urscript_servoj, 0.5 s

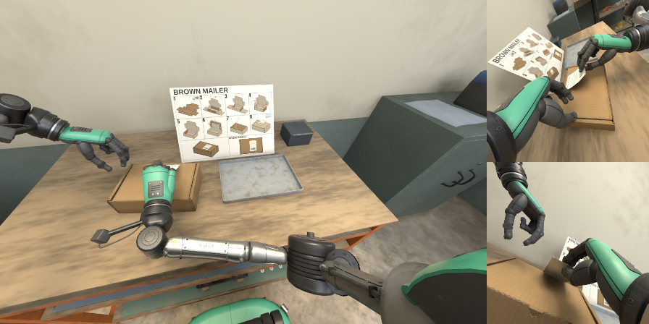R joints 39 -1 -74 89 -63 -74 89, 522 152 131, 84 9 -53, 54 -7 84, 0, tips 16 42 123, 25 52 125, 7 50 125, -10 43 56, -22 42 51. L joints 94 50 -94 56 -42 79 109, 567 281 143, -18 -17 -97, -28 95 -12, 25, tips 15 -27 125, 24 -67 126, 7 -67 125, -10 -41 66, -21 -39 59. Torso joints 233. Base. Head -12 37. Camera 144 -18 508, 69 -17 -70, -21 -98 3
servoj([0.6838, -0.0143, -1.2879, 1.5491, -1.0924, -1.2830, 1.5607]) # right
rq_move(255) # right
set_thumb([0.016, 0.042, 0.123]) # right
set_index([0.025, 0.052, 0.125]) # right
set_middle([0.007, 0.050, 0.125]) # right
set_ring([-0.010, 0.043, 0.056]) # right
set_little([-0.022, 0.042, 0.051]) # right
servoj([1.6474, 0.8693, -1.6452, 0.9848, -0.7372, 1.3767, 1.9034]) # left
rq_move(188) # left
set_thumb([0.015, -0.027, 0.125]) # left
set_index([0.024, -0.067, 0.126]) # left
set_middle([0.007, -0.067, 0.125]) # left
set_ring([-0.010, -0.041, 0.066]) # left
set_little([-0.021, -0.039, 0.059]) # left
set_torso([0.233])
set_base([0.000, 0.000, 0.0000])
set_head([-0.2158, 0.6404])

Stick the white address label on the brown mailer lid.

servoj([0.6447, -0.0159, -1.3236, 1.5171, -1.1437, -1.2981, 1.6149]) # right
set_thumb([0.016, 0.068, 0.110]) # right
set_index([0.021, 0.040, 0.119]) # right
set_middle([0.004, 0.035, 0.116]) # right
set_little([-0.021, 0.041, 0.051]) # right
servoj([1.6677, 0.7061, -1.6890, 1.1523, -0.9487, 1.1677, 1.9009]) # left
set_base([0.000, 0.000, -0.0001])
